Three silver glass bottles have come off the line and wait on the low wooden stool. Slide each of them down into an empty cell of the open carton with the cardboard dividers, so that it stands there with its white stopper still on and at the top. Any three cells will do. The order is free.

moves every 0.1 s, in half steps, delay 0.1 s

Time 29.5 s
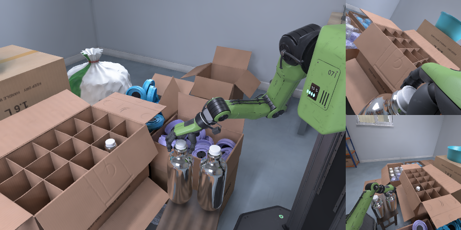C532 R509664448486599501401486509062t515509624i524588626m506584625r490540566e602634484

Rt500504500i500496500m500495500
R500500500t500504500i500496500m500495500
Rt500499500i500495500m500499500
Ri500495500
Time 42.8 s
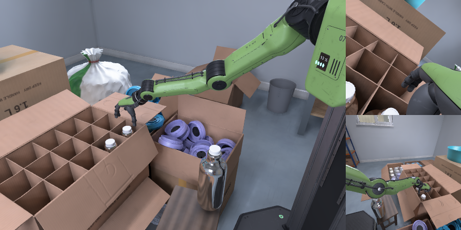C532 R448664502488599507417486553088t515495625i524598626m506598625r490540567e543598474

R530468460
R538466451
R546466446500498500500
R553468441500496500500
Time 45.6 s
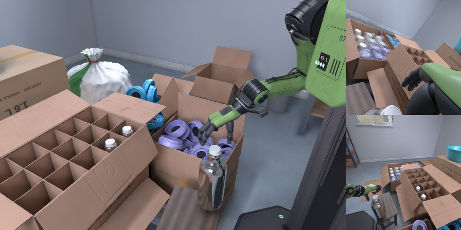C532 R540647439486599497403486478090t515494625i524599626m506599625r490540566e632603487

hold
R502502501
hold
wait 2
R499526502t500504500i500496500m500495500
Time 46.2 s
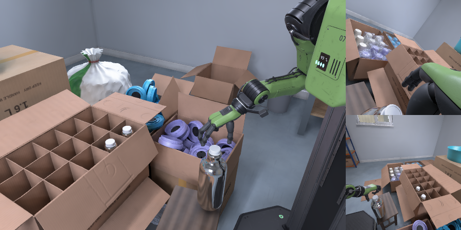C532 R541647439487599497403486478090t515494625i524599626m506599625r490540566e632603487

R497552505
R498564503500500500500t500504500m500495500
R499562502t500504500i500497500m500495500
R500552500t500504500i500497500m500495500
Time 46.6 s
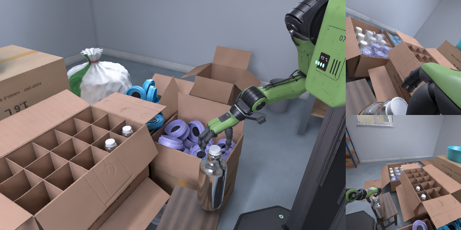C532 R540656440487599497403486478081t515498625i523595626m506594625r490540566e634604483

R500536500i500497500m500495500
R500518500t500503500i500497500m500495500
Rt500503500i500497500m500495500
Rt500503500i500497500m500495500
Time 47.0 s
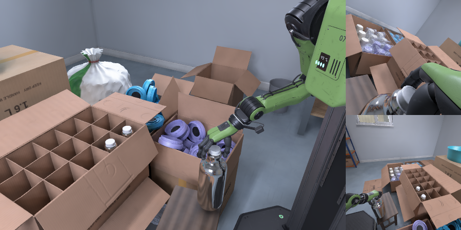C532 R540664440487599497403486478073t515502625i523592626m506589625r490540566e635606479

Rt500503500i500497500m500495500
Rt500503500i500497500m500495500
Rt500503500i500497500m500495500
Rt500503500i500497500m500495500
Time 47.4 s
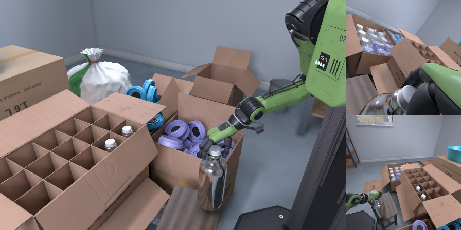C532 R540664440486599497403486478064t515506625i523588626m506582625r490540566e635606479

Rt500503500i500496500m500495500
Rt500504500m500495500
Ri500496500m500495500
Rt500504500i500496500m500499500
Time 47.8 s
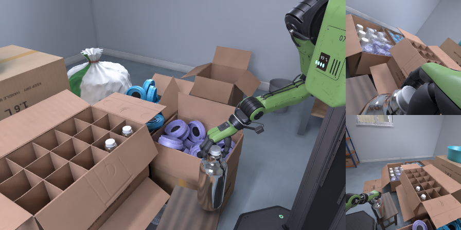C532 R540664440486599497403486478056t515509625i523583626m506577625r490540566e635606479

Rt500499500i500496500
Ri500495500
Ri500495500
Ri500494500
Ri500494500
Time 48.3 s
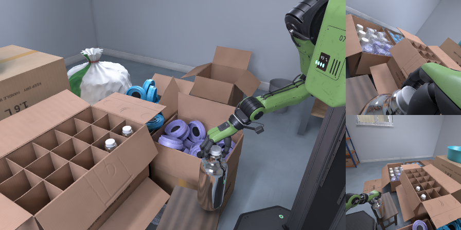C532 R540664440486599497403486478053t515509625i523577626m506576626r490540566e635606479

Rt500507499i500497499m500496499r500500499
Rt501521498i499492498m500491497r500500497
Rt502532495i499487497m500486496
Rt502533494i499485497m500486496r500500497
Rt503533493i498482496m499484495r500500497
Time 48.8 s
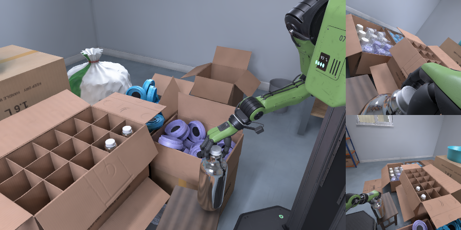C532 R540664440487599497403486478048t515511624i524575625m506574625r490540564e635606479

Rt503533493i498482496r500500497
Rr500500497
Rr500500497
hold
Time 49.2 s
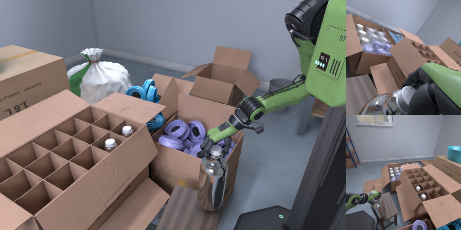C532 R540664440487599497403486478047t515512625i524575625m505573625r490540560e635606479

Rr500501497
hold
hold
R496500500r500501499
hold
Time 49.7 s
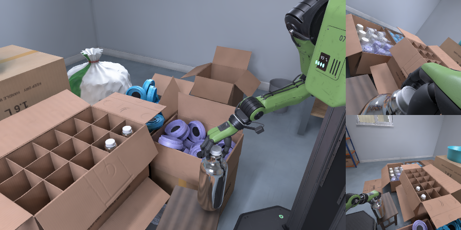C532 R540664440487599497403486478047t515512625i524575625m505573625r490541557e635606479

hold
Rr500501499
hold
R496492500
R491478499
R482458496499502502500
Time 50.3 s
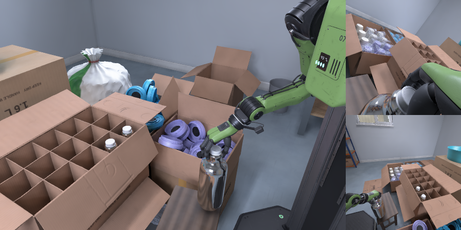C532 R540664440487599497403487478047t515511625i524574625m505573625r490543555e635606479

R475442494500506500500
R464426494500510500500
R449414491500514500500
R434414492500516500500
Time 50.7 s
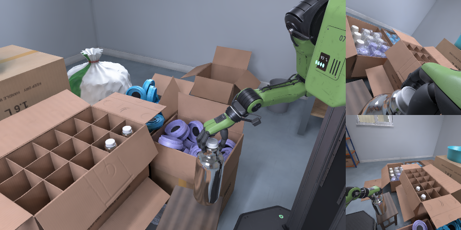C532 R535653439487599497403486482047t515511625i524574625m505573625r490543555e629608481

R424420493502518501500
R418428496500520500500
R412432497500520500500
R410436500500518500500
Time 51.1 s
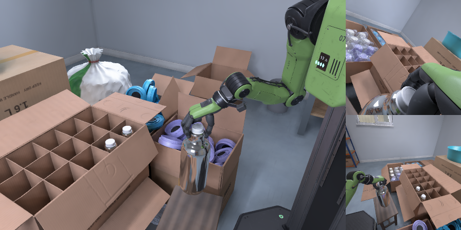C532 R520636437486599499401486495047t515511625i524574625m505573625r490543555e610617476

R409438502500516500500
R408440504500516500500
R406440507500514500500
R405442509501512503500
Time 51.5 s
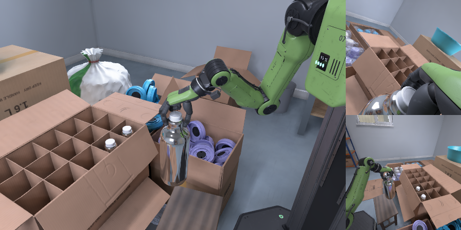C532 R500624437487599501401487508047t515511625i524574625m505573625r490543555e584620467

R406444510501512503500
R407444513500510500500
R406446514500510500500
R403448515501508503500
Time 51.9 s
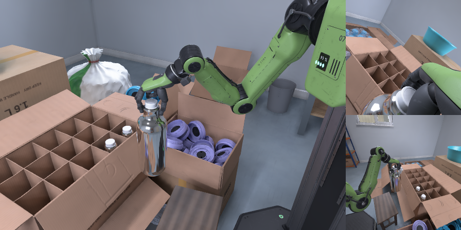C532 R483614439487599502402487516047t515511625i524574625m505573625r490543555e561615461

R404452518501506503500
R403454519
R402460521501504503500
R401468523
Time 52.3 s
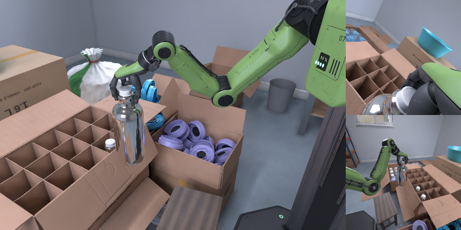C532 R460603442487599503403487521047t515511625i524574625m505573625r490543555e543604457

R400478524
R403484527
R409492525
R419498524
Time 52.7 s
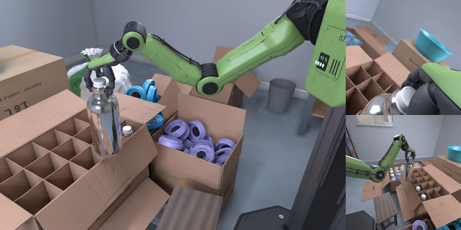C532 R438598447487599503403487522047t515511625i524574625m505573625r490543555e530591454

R427500523499498502500
R441500519
R455500515501498503500
R469500511501498503500
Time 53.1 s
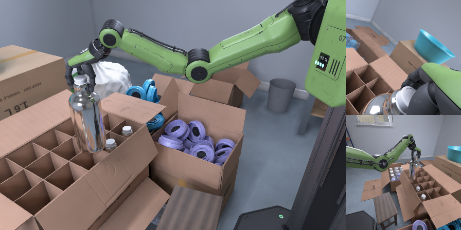C532 R424598451487599503403487522047t515511625i524574625m505573625r490543555e521578451

R480500509
R490500505502498501500
hold
hold
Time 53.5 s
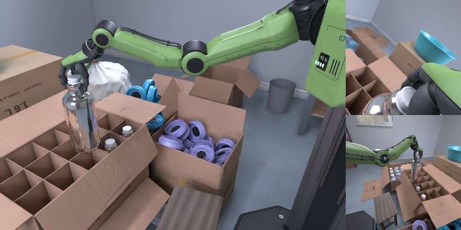C532 R417599453487599503403487520047t515511625i524574625m505573625r490543555e519573451

R501496498
hold
R500504500
R500516500
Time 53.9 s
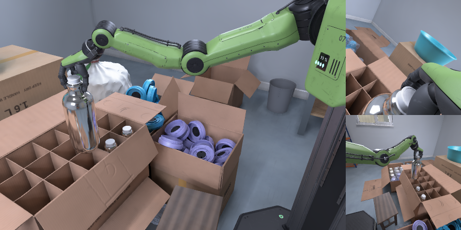C532 R417599454487599503403486520047t515511625i524574625m505573625r490543555e519573451

R501534503
R501548503
R499560502
R500566500499500502500
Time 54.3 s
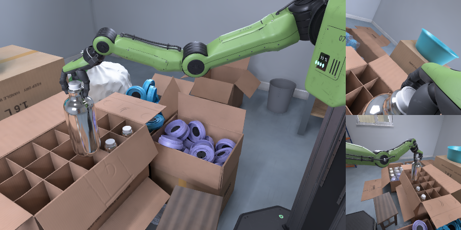C532 R417606454487599503403486520047t515511625i524574625m505573625r490543555e520575451

R501572498
R501576498500498500500
R500570500500496500500i498482496m501485496
R500562500
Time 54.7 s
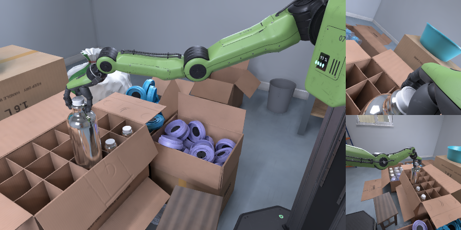C532 R417622454487599502403486520047t515511625i524574625m505573625r490543555e521578450

R500550500500496500500
R500536500
R500518500
R501506498
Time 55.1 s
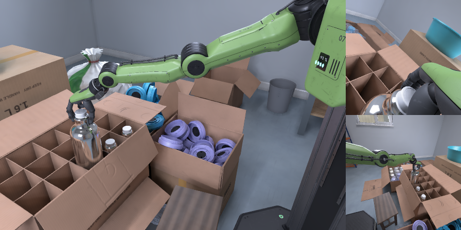C532 R417633454487599502402487517047t515511625i524574626m507573626r490543555e519574449

R501498498
hold
hold
R500498500
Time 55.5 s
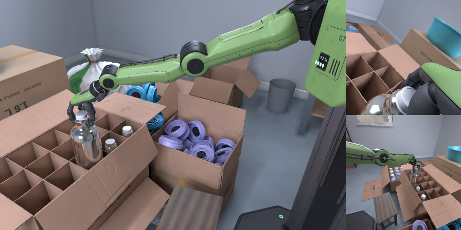C532 R417635454487599502402487517047t515511625i524574626m507573626r490543555e519573449

R500506500e502512501
R500516500e502526501
R500528500e502536501
R498536499e500540500
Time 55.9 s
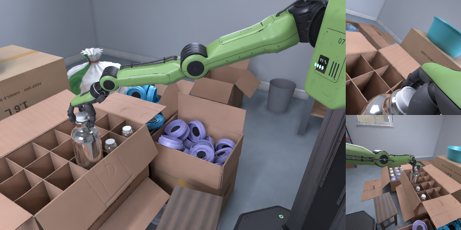C532 R417637454487599502402487517047t515511625i524574626m507573626r490543555e519576449

R500546500e498542499
R501554498e495534497
R499552497e495530497
R499546497e498540499
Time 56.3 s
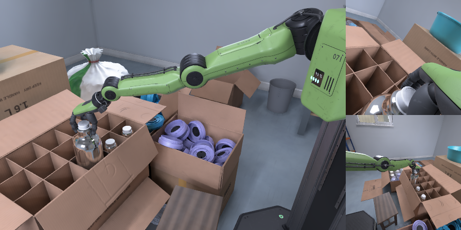C532 R417648454487599502402487517047t515511625i524574626m507573626r490543555e518584449

R500544500502500501500e500544500
R500544500e500542500
R500544500t504534492m499485495e500542500
R498540499e500544500
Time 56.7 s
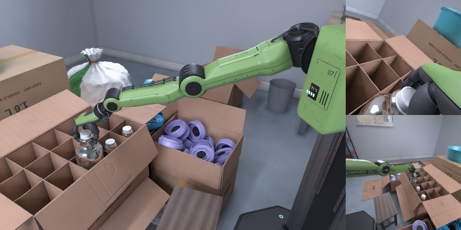C532 R417658454486599502402486516047t515511625i524574626m507573626r490543555e518593448

R498540499e500546500
R500544500e500544500
R500544500e500546500
R498542499e500546500
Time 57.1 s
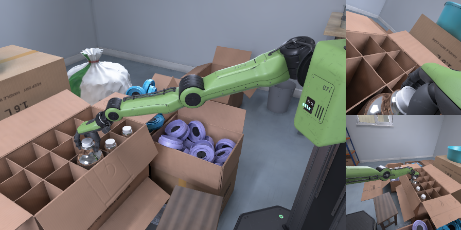C532 R417668454486599502402486516047t516511625i524574626m506573626r490543555e518603448

R499542497e500546500
R501544498e500544500
R501542498e500542500
R500538500e500542500
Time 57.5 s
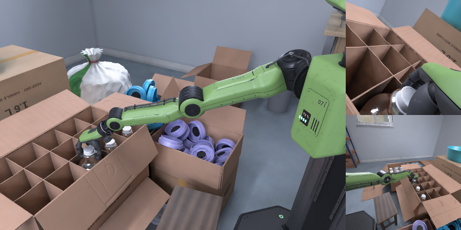C532 R417678454486599502402486516047t516511625i524574626m506573625r490543555e518613448

R498536499e502544501
R498532499e505556503
R500522500e506550501
R500510500e502524501
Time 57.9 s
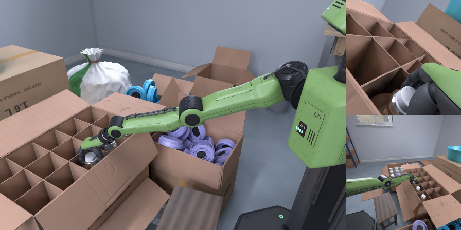C532 R417686454486599502402486517047t516511625i524574626m506573625r490543555e518623449

hold
hold
R501500498
hold
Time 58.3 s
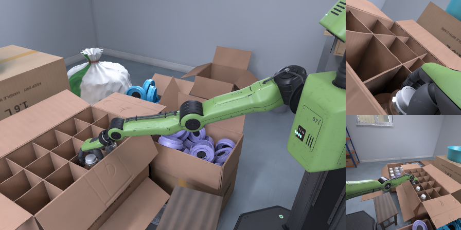C532 R417688454486599502402486517047t516511625i524574626m506573625r490543555e519626449

Rt502534493
hold
R500502500
R500504500e498502499
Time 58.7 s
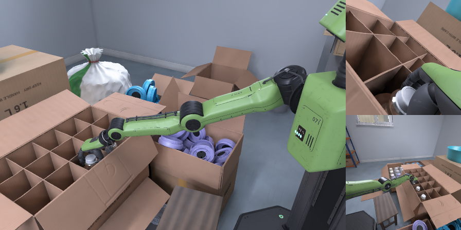C532 R417688454486599502402486517047t516511625i524574626m506573625r490543555e519626449

R500508500e500506500
R500510500e500510500
R500498500e502502501
Re502498501
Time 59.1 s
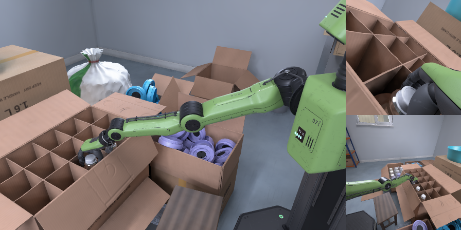C532 R416688454486599502402486517047t516511625i524574626m506573625r490543555e518627449

hold
hold
hold
R500502500t501524496i498487497m500489496
Rt500507499i499496499m500497499
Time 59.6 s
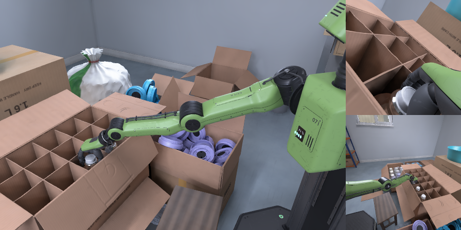C532 R417688454486599502402486517048t516511625i524574626m506573625r490543555e519627449

Rt500499500i500501500m500501500
Rt500498500i500503500m500502500
Rt500497500i500504500m500503500
Rt500497500i500505500m500505500r500500501
Ri500507500m500511500r500498505
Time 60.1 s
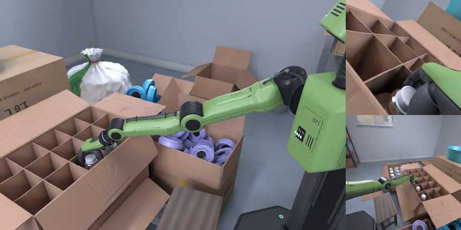C532 R417688454486599502402486517054t516508624i523578626m506575625r490543555e519627449

Rt500501500i500505500m500511500r500499505
Rt499503500m500511500r500499505
Rt499504500m500510499r500499506
Rm500510499
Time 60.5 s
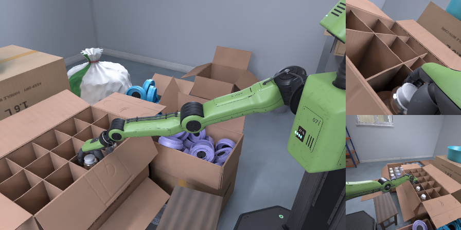C532 R417688454486599503402486517059t515508624i523583626m506580625r490541561e519628449

Rm500510499r500499504
Rt500501500
Rm499510500
R494490501t500494500i500506500m499517499
R494482501t500489500i500511500m499524498
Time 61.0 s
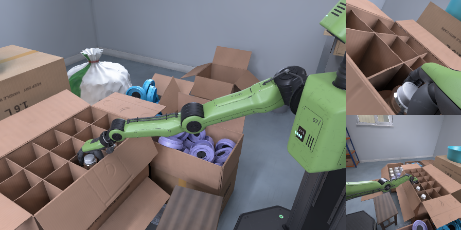C532 R417688454486599503402486517058t515510624i523584625m506582625r490540566e520628449

R496466500500502500500t500490500m499525497
R496442500500504500500t501491500m499523497
R494416501499504502500t501492499m499522496
R495406504499504502500t501494499m498519496
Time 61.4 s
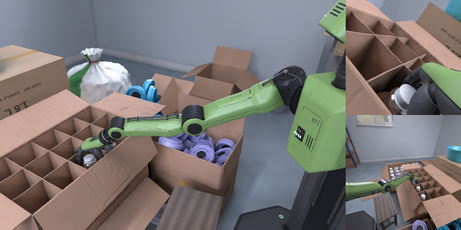C532 R417684453487599503402487517077t514502625i524594626m507593625r490540566e521631449

R497406505500504500500t501498499m498512498
R500406500498504499500t500501500m500490502
R503406499t500502500m501485503
R503420499m501487503
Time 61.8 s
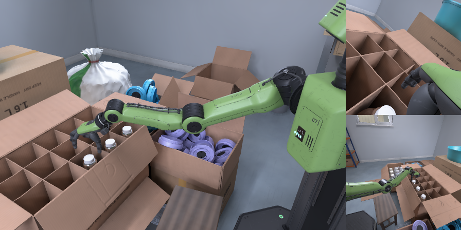C532 R417667454486599503403486520090t515497624i524594626m505610622r490540566e520629451

R500438500
R500454500t500501500
R500468500m500499500
R500484500
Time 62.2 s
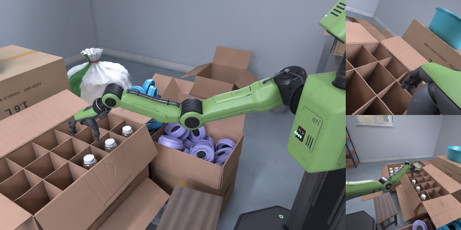C532 R417650454486599503403486521081t515499624i524594626m506595626r490540566e518625451

hold
hold
hold
hold
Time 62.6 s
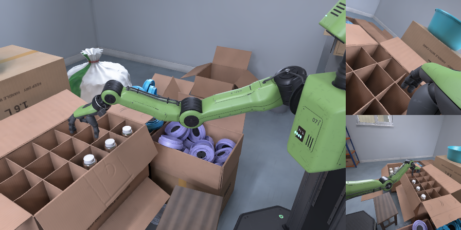C532 R417648454486599503403486521080t515499624i524594626m506595625r490540566e518624451

hold
hold
hold
hold
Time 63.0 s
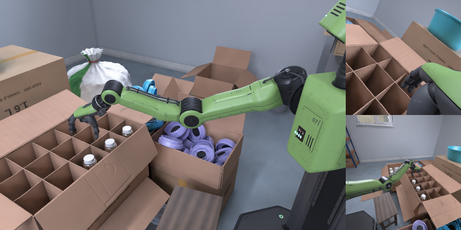C532 R417648454486599503403486521080t515499624i524594626m506595625r490540566e518624451

hold
hold
hold
hold
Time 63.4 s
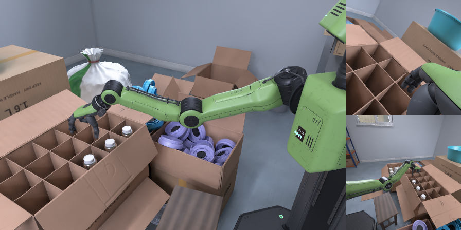C532 R417648454486599503403486521080t515499624i524594626m506595625r490540566e518624451

hold
hold
hold
hold
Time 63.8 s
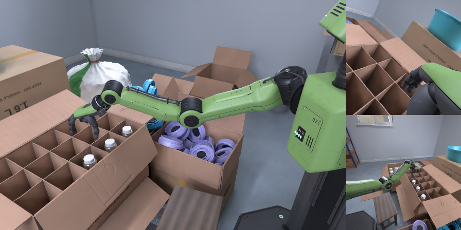C532 R417648454486599503403486521080t515499624i524594626m506595625r490540566e518624451

done
